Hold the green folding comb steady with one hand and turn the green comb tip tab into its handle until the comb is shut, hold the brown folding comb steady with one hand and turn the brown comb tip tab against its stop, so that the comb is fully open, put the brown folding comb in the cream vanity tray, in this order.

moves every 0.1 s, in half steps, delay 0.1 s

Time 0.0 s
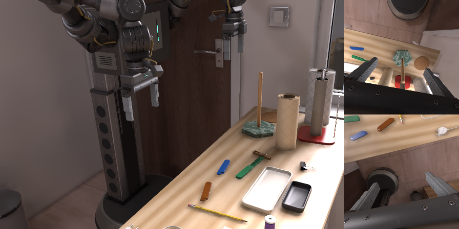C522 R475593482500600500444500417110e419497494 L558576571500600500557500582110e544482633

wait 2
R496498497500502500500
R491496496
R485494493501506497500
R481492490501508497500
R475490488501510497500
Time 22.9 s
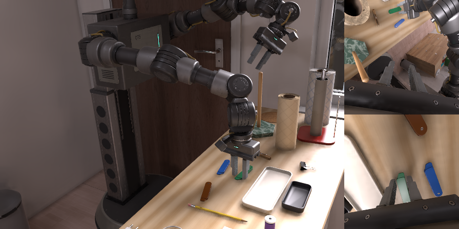C522 R547650479500600499424501565026e496565514 L571581546441577475425436481034e557533615

R434438450489472501505
R414454431488464502500
R407472426488462502500
R411488430488464502500e410472440
R421498439488468502500e423488451
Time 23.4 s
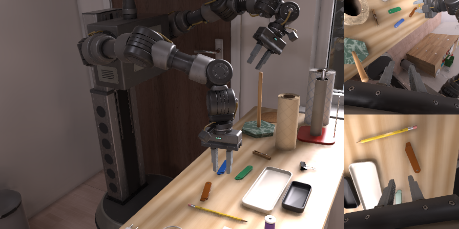C522 R529638465501599489410505543031e478547499 L571580546441577475425436481034e557533615

R439512451489474504500e448504467
R456520465493482504500e466506480
R477518483496490502500
hold
hold
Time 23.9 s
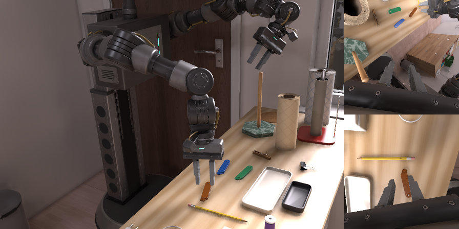C522 R517641456501599483404506527031e465547491 L571580546441577475425436481034e557533615

hold
hold
R500514500
R498528501
R498536501
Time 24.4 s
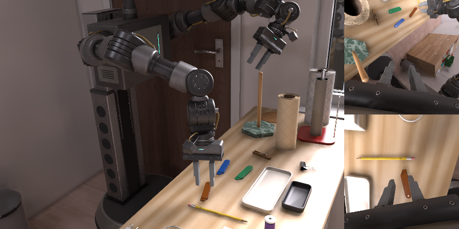C522 R517643456501599483404506527031e465547491 L571580546441577475425436481034e557533615

R500534500500502500500
R498532501
R500528500
R500524500
R500520500
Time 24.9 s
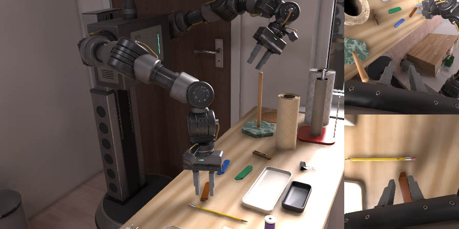C522 R517651456501599483404505528031e467553491 L571580546441577475425436481034e557533615

R500514500
R500508500
R501504502
hold
hold
R499502503500500500469
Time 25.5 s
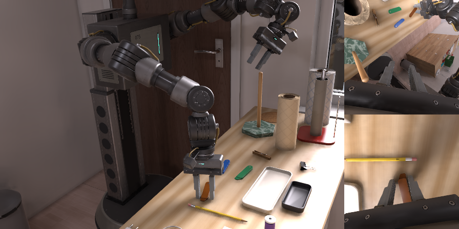C522 R517653456501598483404506528031e467555491 L571580546441577475425436481034e557533615

hold
hold
hold
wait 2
R502490499
R502472499
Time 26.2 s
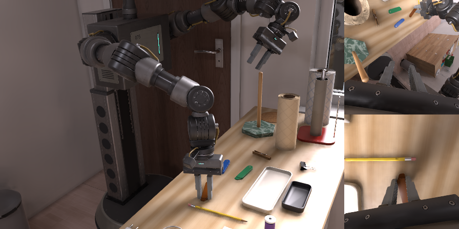C522 R517653456500598483404505528020e467555491 L571580546441577475425436481034e557533615

R507448508501498497500
R514428526501494493500
R529418548503490485500
R545414569504484477500
R557416587503480473500
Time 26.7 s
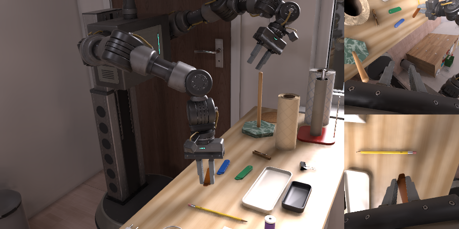C522 R520640460507598483403511524020e462546490 L571580546441577475425436481034e557533615

R564420595503478471500
R566424600503478469500
R567428602503476469500
R567430602502476467500
R568430604500478466500
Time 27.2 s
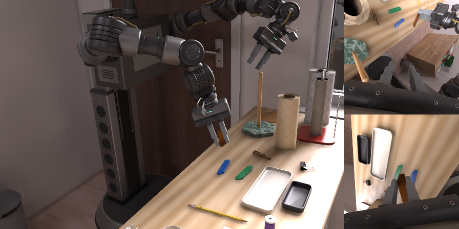C522 R536621484534594489406534506020e454535489 L571580546441577475425436481034e557533615

R569432606500478466500e502480508
R572432606498478467500
R571432605497480465500
R570432603497480465500
R569430601495482466500
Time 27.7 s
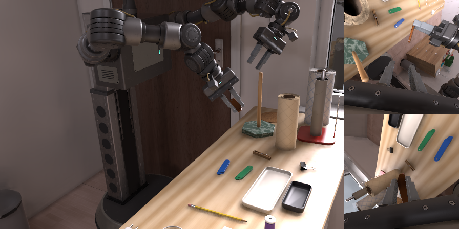C522 R553603510561579496421560489020e456531491 L571580546441577475425436481034e557533615

R570428599494482469500
R567432584495486475500e541478530
R560434560498492483500
R549440539499496489500
R537452521
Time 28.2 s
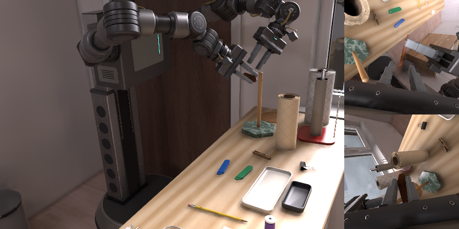C522 R570586532577563502439576477020e465526498 L571580547441577475425436481034e557533615

R522470511
hold
hold
R500500500
hold
L500500500500500500466
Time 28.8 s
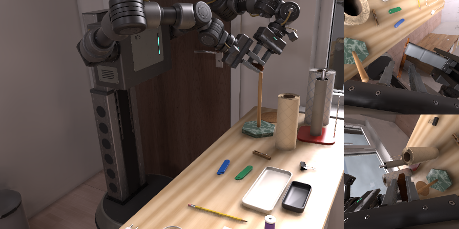C522 R576579535579562503441577477020e469523501 L571580546441577475425436481034e557533615

hold
hold
hold
hold
hold
R500500500501500502514
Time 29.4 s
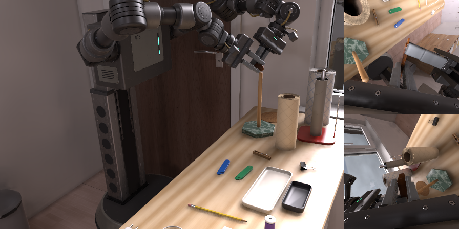C522 R576579535579561503441577477020e469523501 L571580546441577475425436481007e557533615

R500500500501500502508
hold
hold
hold
hold
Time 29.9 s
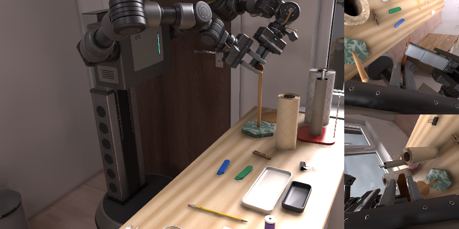C522 R576579535578562503440577477028e469523501 L571580546441577475425436481007e557533615

R502500499500498500500
R507502487506490503500
R512502475512484505500
R512502473515482506500
R509502479514486504500
R500504488513496502500
